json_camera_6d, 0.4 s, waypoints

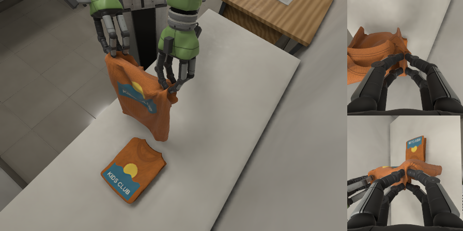R -166 -190 475, 14 89 43, -68 -23 69, 1, tips 18 -6 148, 18 11 148, -18 8 148, -18 -8 148. L -1 -87 449, -12 70 71, 80 49 -35, 0, tips 19 6 148, 18 -9 148, -18 -10 148, -18 6 148. Base. Camera 1622, 8 -36 -93
{"right": {"position": [-0.166, -0.190, 0.475], "rotation": [-0.714, 0.396, -0.577, -0.685, -0.225, 0.693], "gripper": 0.001, "thumb": [0.018, -0.006, 0.148], "index": [0.018, 0.011, 0.148], "middle": [-0.018, 0.008, 0.148], "ring": [-0.018, -0.008, 0.148]}, "left": {"position": [-0.001, -0.087, 0.449], "rotation": [0.595, -0.522, 0.612, 0.795, 0.492, -0.353], "gripper": 0.000, "thumb": [0.019, 0.006, 0.148], "index": [0.018, -0.009, 0.148], "middle": [-0.018, -0.010, 0.148], "ring": [-0.018, 0.006, 0.148]}, "base": [0.000, 0.000, 0.000]}

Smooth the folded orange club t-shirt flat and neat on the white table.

{"right": {"position": [-0.171, -0.203, 0.492], "rotation": [-0.714, 0.399, -0.576, -0.685, -0.228, 0.691], "gripper": 0.000, "thumb": [0.019, 0.024, 0.129], "index": [0.018, -0.031, 0.121], "middle": [-0.018, -0.032, 0.120], "ring": [-0.018, 0.031, 0.120]}, "left": {"position": [-0.005, -0.100, 0.466], "rotation": [0.597, -0.524, 0.607, 0.794, 0.491, -0.357], "gripper": 0.000, "thumb": [0.019, -0.023, 0.129], "index": [0.018, 0.032, 0.119], "middle": [-0.018, 0.031, 0.120], "ring": [-0.018, -0.036, 0.118]}, "base": [0.000, 0.000, 0.000]}
